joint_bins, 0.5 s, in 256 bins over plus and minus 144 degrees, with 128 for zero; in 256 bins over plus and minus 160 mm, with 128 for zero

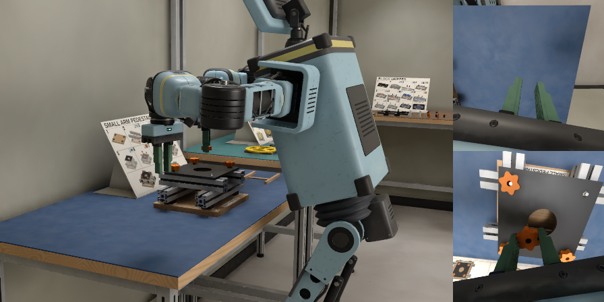R joints 110 20 -92 110 -90 89 -111, 398 -34 194, 0 -1 -100, -35 94 -1, 30. L joints 114 94 -92 134 92 -93 26, 302 414 212, 0 0 -100, 23 97 0, 22. Torso joints 466. Base. Camera -474 1698 525, 41 -89 -17, -91 -42 1

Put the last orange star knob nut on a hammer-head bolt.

127 115 127 125 127 127 97 1 128 128 128 128 128 128 128 50 128 128 128 128
